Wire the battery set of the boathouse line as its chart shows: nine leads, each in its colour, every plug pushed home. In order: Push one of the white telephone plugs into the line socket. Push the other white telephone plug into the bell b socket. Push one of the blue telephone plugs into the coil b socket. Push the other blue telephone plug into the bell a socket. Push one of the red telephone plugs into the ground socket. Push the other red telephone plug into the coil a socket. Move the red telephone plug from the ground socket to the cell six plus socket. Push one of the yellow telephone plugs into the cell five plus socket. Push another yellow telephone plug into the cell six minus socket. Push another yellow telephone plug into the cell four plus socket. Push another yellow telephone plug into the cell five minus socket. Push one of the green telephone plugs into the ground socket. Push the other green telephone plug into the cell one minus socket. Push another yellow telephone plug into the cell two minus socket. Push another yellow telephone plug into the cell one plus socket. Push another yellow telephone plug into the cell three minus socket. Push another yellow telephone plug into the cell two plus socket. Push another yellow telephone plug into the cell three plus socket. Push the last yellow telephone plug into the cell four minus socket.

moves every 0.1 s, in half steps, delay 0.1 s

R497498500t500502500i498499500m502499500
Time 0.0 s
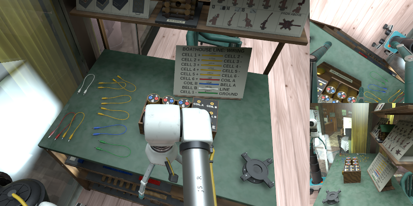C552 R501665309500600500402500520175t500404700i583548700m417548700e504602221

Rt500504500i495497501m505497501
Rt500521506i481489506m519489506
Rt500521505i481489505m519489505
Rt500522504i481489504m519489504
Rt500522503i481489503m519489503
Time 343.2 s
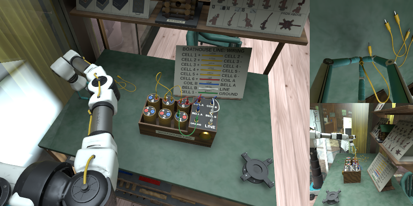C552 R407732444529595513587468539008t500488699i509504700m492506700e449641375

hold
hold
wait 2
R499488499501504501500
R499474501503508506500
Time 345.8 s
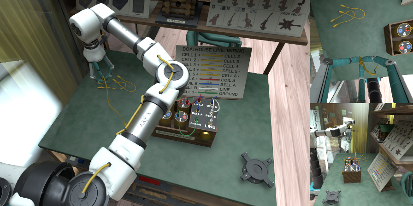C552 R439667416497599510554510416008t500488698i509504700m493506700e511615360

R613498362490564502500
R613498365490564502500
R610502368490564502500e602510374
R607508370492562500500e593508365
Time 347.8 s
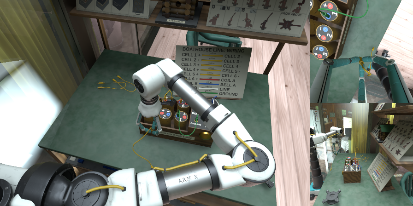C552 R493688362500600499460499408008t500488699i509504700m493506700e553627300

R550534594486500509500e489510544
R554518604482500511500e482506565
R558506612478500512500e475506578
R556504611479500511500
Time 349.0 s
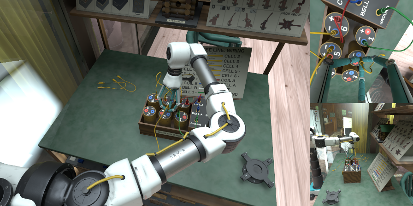C552 R511697396489598481462478410008t500488699i509504700m493506700e544630325

hold
Rm511496496
hold
hold
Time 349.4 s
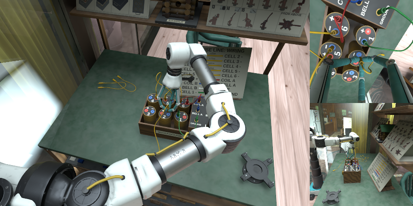C552 R511697396489598482462479410008t500488699i508504699m493506700e544630324

hold
R500504497503500500500t500504499i485496495m513495495
R500510497504500498500t500505498i484495494m514495494
R500514497
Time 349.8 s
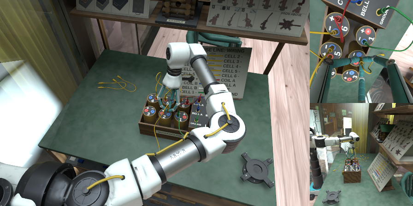C552 R511697396489598482462479410008t500488699i508504699m493505700e544630324

R499512499i485496495
R497514497
R497514497
R497516497
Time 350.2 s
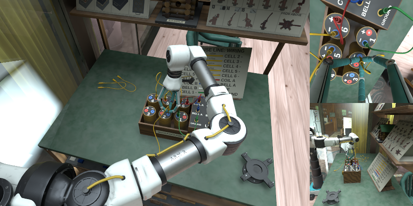C552 R511700396490598484461481410007t500488698i508504699m493506700e545631323

R497516497
R499516499
R499516499
R499512499
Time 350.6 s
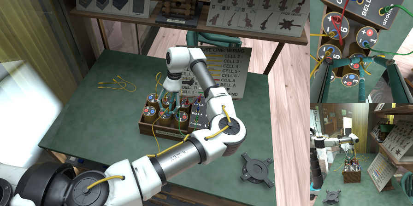C552 R511702396490598484461481410007t500489698i508505699m493506699e545632323

hold
hold
hold
R497506500497500500500t500506499i480492492m518492494
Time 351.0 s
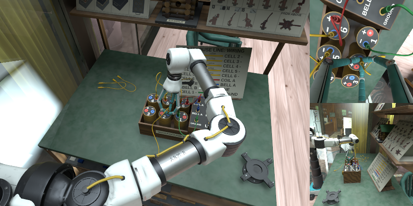C552 R511703396490598484461481410007t500489698i508505699m493506699e545632323

R497504503493500499500t501513495i473488487m527487488
R497506503t501518493i468485483m532484484
R499508501
R499512499i468485484m531482484
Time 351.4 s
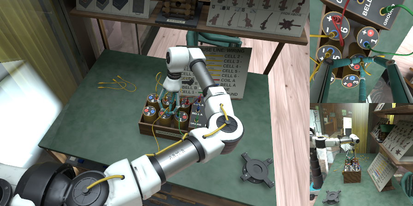C552 R511703397490598481461478410006t500491697i507505699m494507699e544632325

R500514497i469485484
R500520497
R499522499
R500526497
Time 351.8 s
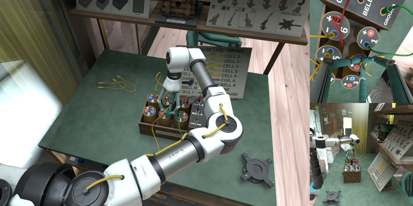C552 R511703397490598481461478410006t500491697i507506699m494508699e544633325

R499524499
Rt501515495m530480483
Rt500518493i472482485m528479484
hold
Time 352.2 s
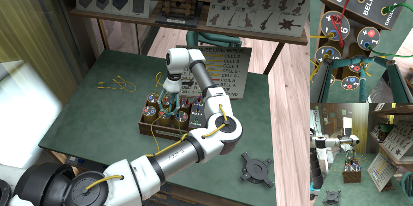C552 R511704397490598481461479410006t500492697i507506698m495508699e544633325

hold
R500508497t500509497i485491494m515489493
R500498497t500499500i499500500m500500501
R500496497i501500500m499500500
R500492497t500498500i501500500m499500500
R497468494507500495500t500498500i501500500m499500499
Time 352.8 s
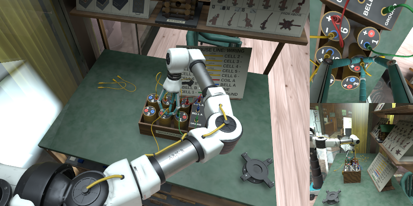C552 R511704397490598480461478410009t500490697i509507699m493510700e544633325

R495438493515500492500t500497500i502501500m499500499
R492398488524494489500t500498500m499501499
R489378479528484487500t500500501i502501500
R483390463524454492500t500499501i503501500m495500500e520458451
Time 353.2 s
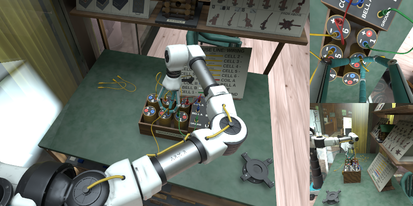C552 R512697397494599487461486409014t500487697i511507699m491510699e545630322

R478420447514426497500t500497501i503501500m495499500e518470454
R474460436501402501500t500496501i503501500e516486458
R473486432495394506500t500497501m498499500
R473500432490390508500t500498501
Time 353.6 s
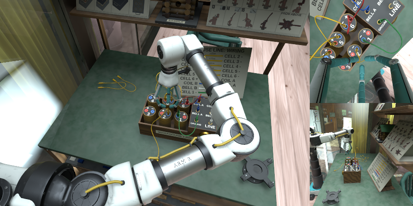C552 R509682390500600497495497400020t500485698i514509699m486510699e549624314

R471506431491390510500t500499501
R473506432489390512500
R473506432491392513500
R473508432489392515500
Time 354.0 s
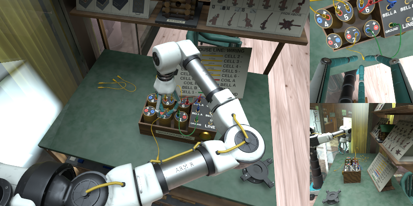C552 R505682378499600491555494417022t500483699i515509699m485509699e550625310

R473510432491392516500e511506470
R471510433491392519500e509504470
R474510436491392522500
R476516443491392522500
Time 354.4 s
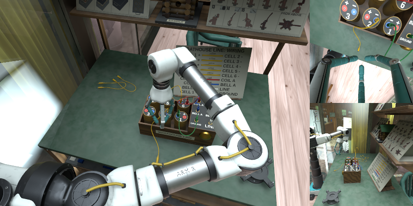C552 R501684367498599485594497465022t500483699i515509699m485509699e552626306

R479524451491392524500
R483536463493392526500
R486544471494394527500
R491554481493394529500
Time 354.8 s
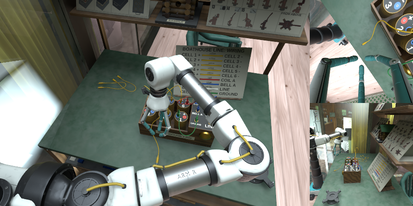C552 R498687358496598479596509526022t500483699i515509699m485509699e552628303

R495562490494394530500e499520501
R496576499494394533500e496520510
R497590503494398533500
R499612504496412529500
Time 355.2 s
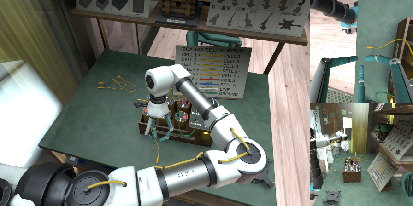C552 R497698356495596472561525575022t500483699i515509699m485509699e552632304

R499630507498432523500
R499642507501460514500
R500640506502480507500
R499618504
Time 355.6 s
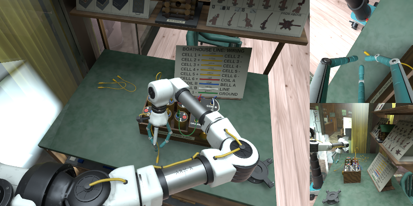C552 R497718357494594467520533592022t500483699i515509699m485509699e550639308

R500592503
R499554501
R499526499
hold
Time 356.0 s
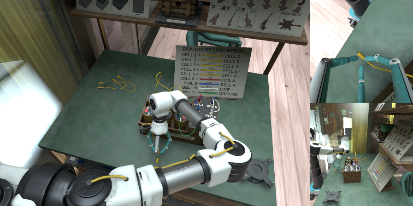C552 R497735358494594467517533593022t500483699i515509699m485509699e549645310

R497500497
hold
hold
R495518487499504499500
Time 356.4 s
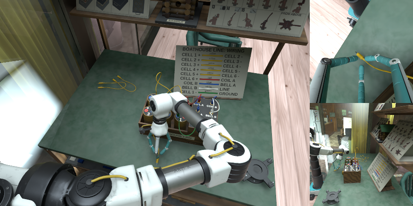C552 R497736358494595468517533593022t500483699i515509699m485509699e549645309

R492534476497508500500
R493542475497508500500
R495534485500506500500
R497526494
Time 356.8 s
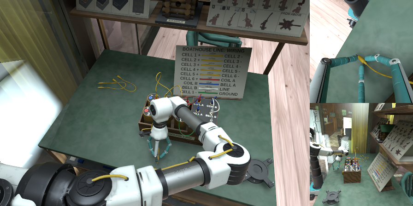C552 R496741355493594467520534592022t500483699i515509699m485509699e549647309

R496520499
R497512500
hold
Ri501500501
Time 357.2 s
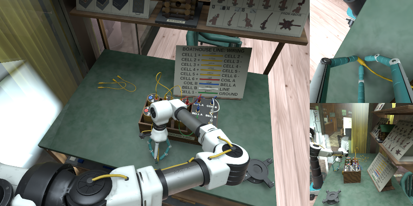C552 R496744354493594467521534592022t500482700i515509699m485508699e549648309

Rm500500501
hold
Rt500501500
hold
Ri499500500m501500500
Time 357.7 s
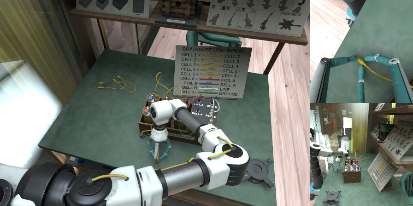C552 R496744355493594467521533592022t500482700i515508699m485508699e549648309

Ri496499501m504499501
hold
Ri496499501m504500501
Ri495499501m505500501
